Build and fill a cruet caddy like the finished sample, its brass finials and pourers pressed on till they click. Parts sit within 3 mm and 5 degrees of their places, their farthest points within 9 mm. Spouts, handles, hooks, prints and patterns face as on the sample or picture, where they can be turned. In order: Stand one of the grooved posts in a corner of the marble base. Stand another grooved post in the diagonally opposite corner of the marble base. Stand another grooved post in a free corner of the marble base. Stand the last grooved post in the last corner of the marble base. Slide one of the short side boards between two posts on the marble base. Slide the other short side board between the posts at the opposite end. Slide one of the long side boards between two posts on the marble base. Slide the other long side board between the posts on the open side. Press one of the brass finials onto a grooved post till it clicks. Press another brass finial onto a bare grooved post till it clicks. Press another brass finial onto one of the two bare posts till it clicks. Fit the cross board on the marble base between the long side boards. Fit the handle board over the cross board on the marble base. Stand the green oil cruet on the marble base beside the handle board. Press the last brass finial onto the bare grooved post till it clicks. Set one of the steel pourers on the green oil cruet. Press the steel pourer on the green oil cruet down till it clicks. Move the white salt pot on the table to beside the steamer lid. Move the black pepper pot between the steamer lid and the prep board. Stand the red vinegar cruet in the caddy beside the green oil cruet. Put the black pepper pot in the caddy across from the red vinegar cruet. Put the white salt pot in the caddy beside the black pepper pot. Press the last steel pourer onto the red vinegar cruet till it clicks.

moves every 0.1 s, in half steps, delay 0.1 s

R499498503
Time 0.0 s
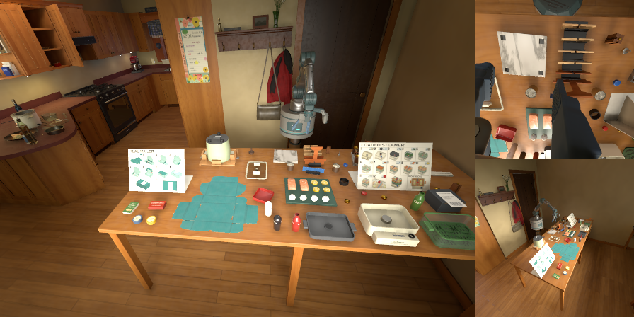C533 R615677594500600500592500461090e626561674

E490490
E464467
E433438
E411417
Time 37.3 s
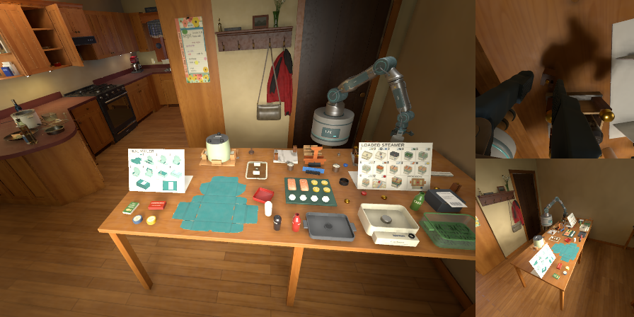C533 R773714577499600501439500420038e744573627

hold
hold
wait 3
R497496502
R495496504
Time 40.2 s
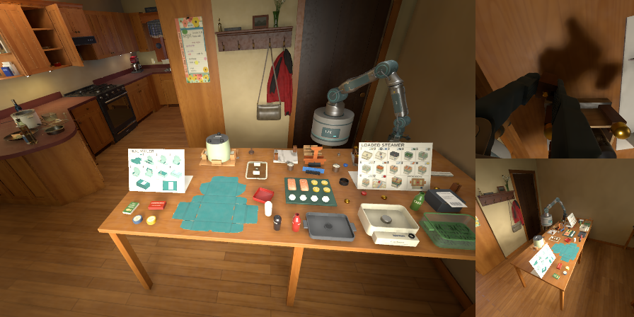C533 R772719578500600500440500420027e745575625

R480404517500502500500
R462416533500506500500
R437442553500512500500
R417468569500516500500
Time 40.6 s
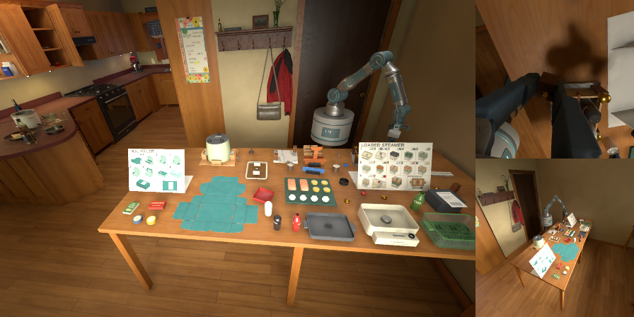C533 R767703582500600499438500422027e739565633

R400484577501520502500
R394490576501520502500
R386492569501518501500
R382494560501516501500
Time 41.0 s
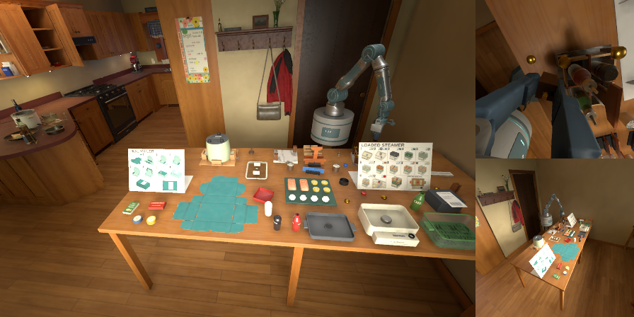C533 R743700599501600499427500432027e725553644

R376494549501516501500
R372494537502516501500
R370496525502524501500
R368496514500530503500
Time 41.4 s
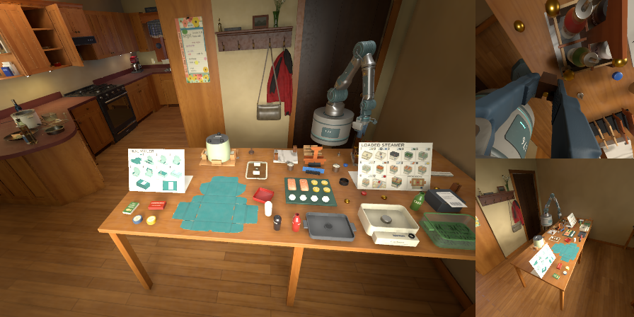C533 R720699606501600500420501440027e715549648

R367496502500532503500
R366496493501530503500
R366498483501526503500
R367498478501524503500
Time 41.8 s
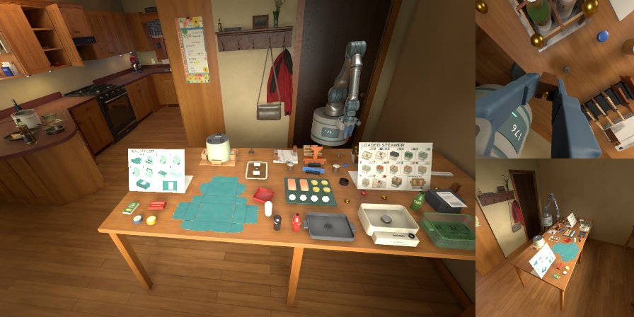C533 R693698606502600500409502460027e700548648

R367500477501522503500
R366498477499522504500
R367498476499524504500
R368498476499524502500
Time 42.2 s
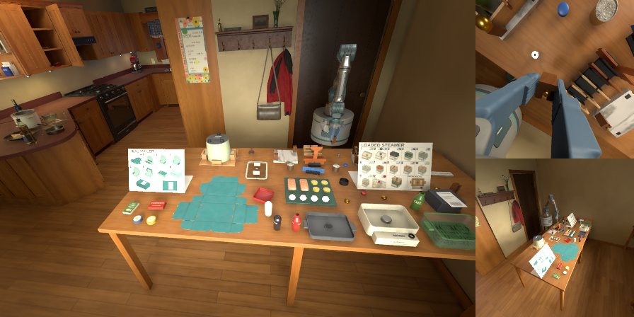C533 R666698601502600500403502475027e686551646

R368500476502524502500
R366498475502524502500
R368498476499524504500
R368498476500522502500
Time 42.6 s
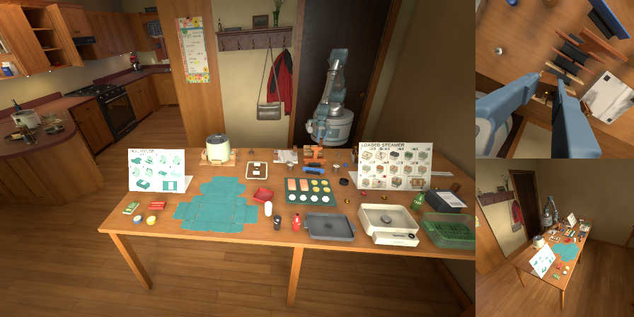C533 R639698596502600500400502493027e672557644

R369498475500522502500
R368500477500524502500
R375504478500526504500
R384512479500526502500
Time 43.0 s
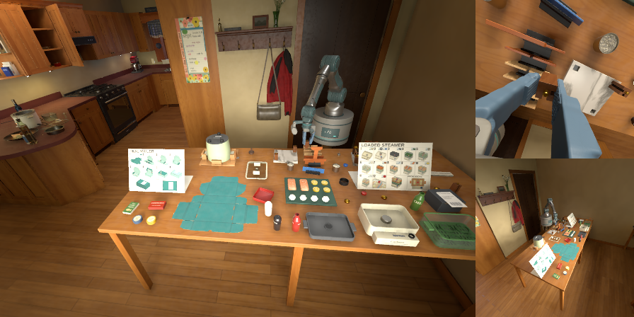C533 R611699591502600500400502510027e658566642

R413534483498516502500
R443560488498506502500
R474576493
R491576498
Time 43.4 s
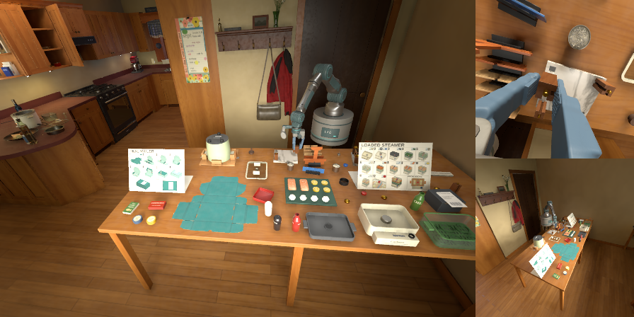C533 R595708588502600500402502520027e646578638

R502558500
R504536501
R504514501
hold
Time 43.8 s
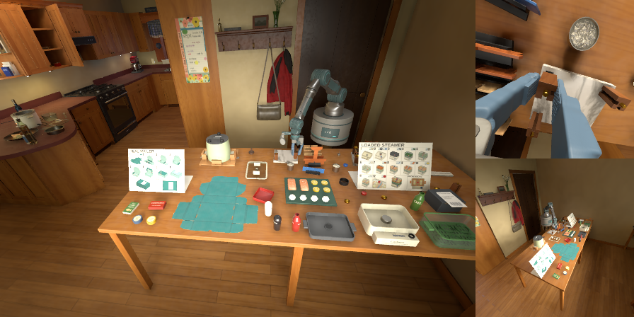C533 R594720588501600500402501520027e642586635

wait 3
R504498499
hold
R504496499
hold
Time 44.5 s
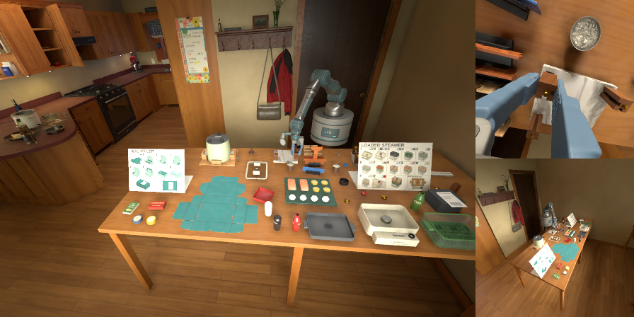C533 R595720588501600500402501520027e642587634

hold
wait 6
R502500502
R502504502502502502500
R502506502503502504500
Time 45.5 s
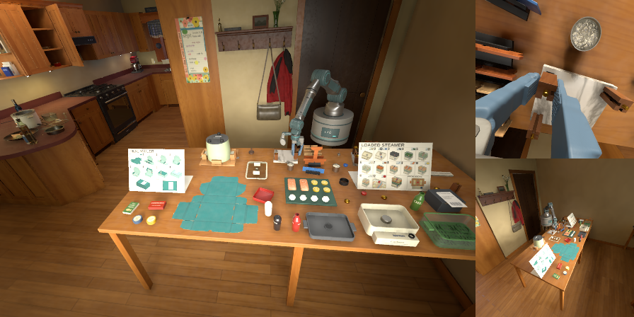C533 R595720588501600500402501520027e642587634

R502508500
R502508502
R502508502
R502508502
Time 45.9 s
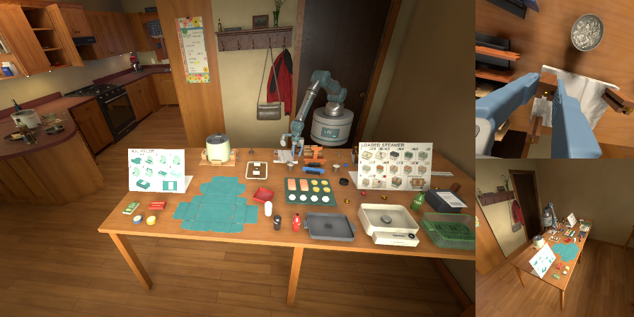C533 R595722588500600501402499520027e642588633

R502510502
R502512502
R502514502
R502516502
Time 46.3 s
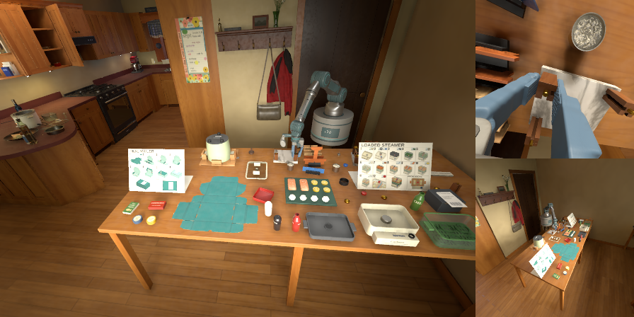C533 R595723588500600501402500520027e642589633

R502520502
R502522502
R502522502
R502520502
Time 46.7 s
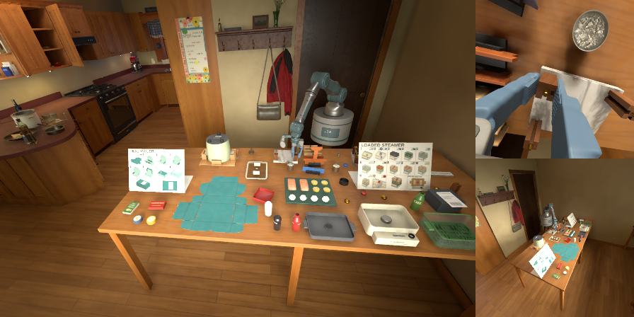C533 R595725588500600501402500520027e641591632

R502498502500500500500
hold
hold
hold
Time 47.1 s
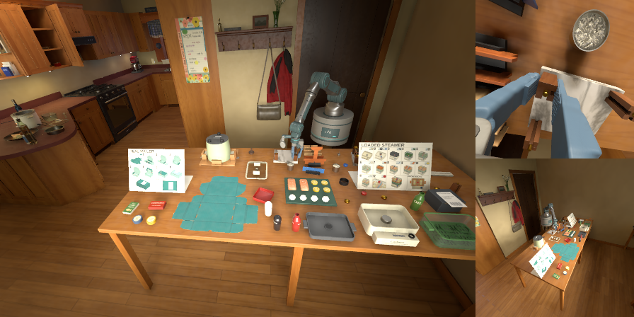C533 R595725588501600501402500520027e641591633

hold
hold
R502498502500500502510
R502498502500500502508
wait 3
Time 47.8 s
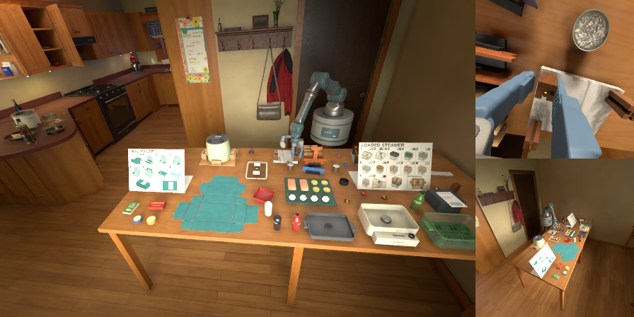C533 R595725588500600501402500520035e641590632

R504496501
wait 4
R500482502
R500466502
R500446502
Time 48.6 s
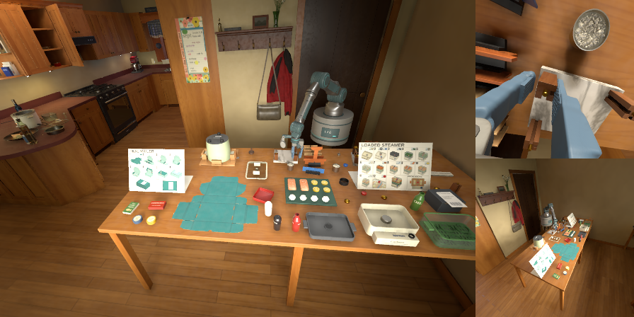C533 R594724588500600501402499520035e642588633

R500436502
R500436500
R502448502
R502470502
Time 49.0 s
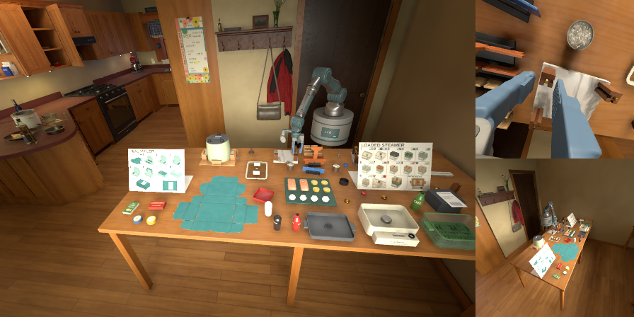C533 R594713588500600501402499520035e644582636

hold
R502498502
hold
R504496501
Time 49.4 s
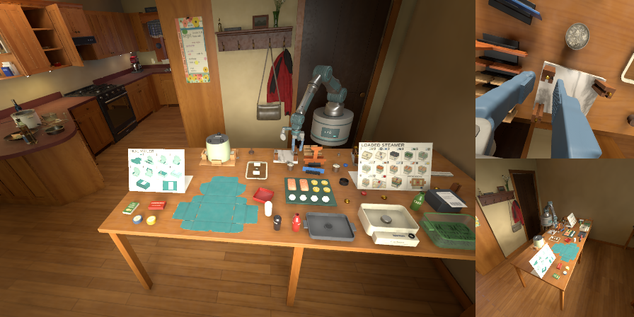C533 R594709588500600501402500520035e645581637

R502486502e497496496
R502472502e497480496
R502454500e497466496
R502444502e500458498
